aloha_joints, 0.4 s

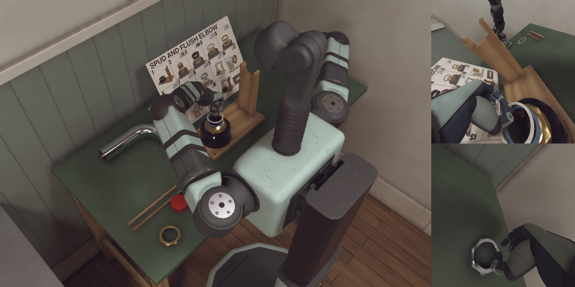R joints 104 62 7 51 13 -8 -17, 433 -724 833, -2 0 -100, 57 -83 -1, 6, tips 14 26 91, 15 53 92, 5 36 62, -8 34 55. L joints 106 -15 47 70 9 -17 -52, 469 -203 903, -13 -4 -99, -33 94 1, 0, tips 15 -32 91, 16 -43 92, 6 -38 53, -8 -36 47. Torso joints 754. Base. Camera -239 533 2013, 43 -44 -79, -72 -70 0
[1.842, -0.269, 0.813, 1.216, 0.162, -0.305, -0.904, 0.00, 0.015, -0.032, 0.091, 0.016, -0.043, 0.092, 0.006, -0.038, 0.053, -0.008, -0.036, 0.047, 1.814, 1.077, 0.114, 0.896, 0.224, -0.134, -0.299, 0.08, 0.014, 0.026, 0.091, 0.015, 0.053, 0.092, 0.005, 0.036, 0.062, -0.008, 0.034, 0.055, 0.754, 0.000, 0.000, 0.000]

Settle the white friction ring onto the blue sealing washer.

[1.841, -0.270, 0.813, 1.215, 0.162, -0.306, -0.904, 0.00, 0.018, -0.050, 0.079, 0.020, -0.027, 0.080, 0.006, -0.038, 0.053, -0.008, -0.036, 0.047, 1.818, 1.077, 0.114, 0.905, 0.226, -0.126, -0.297, 0.08, 0.014, 0.025, 0.091, 0.015, 0.053, 0.092, 0.005, 0.036, 0.062, -0.008, 0.034, 0.055, 0.754, 0.000, 0.000, 0.000]
